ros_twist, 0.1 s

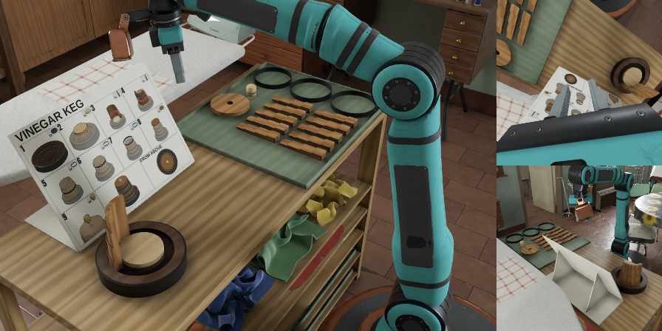R 673 143 324, -13 -5 -99, -72 69 6, 35. Camera -172 965 938, 49 -63 -60, -79 -62 0

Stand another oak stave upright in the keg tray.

twist: {linear: {x: 0.058, y: -0.261, z: -0.003}, angular: {x: -0.10, y: 0.10, z: -0.68}}
gripper: {position: 0.035}
